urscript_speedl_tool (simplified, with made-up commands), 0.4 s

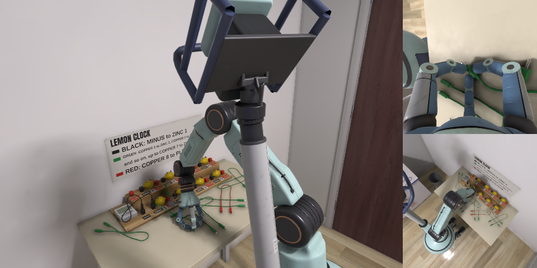R -63 692 783, 13 85 -52, -20 53 82, 15, tips 0 -16 133, 15 6 132, -14 6 133. Base. Camera 697, -1 34 94, 100 4 0

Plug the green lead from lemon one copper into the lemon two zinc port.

speedl(in_tool([0.001, 0.001, 0.000, 0.00, 0.00, 0.00]), a=5)
rq_move(241)
set_thumb([0.000, -0.002, -0.003])
set_index([-0.009, -0.006, -0.006])
set_middle([0.007, -0.006, -0.006])
set_base([0.000, 0.000, 0.000])
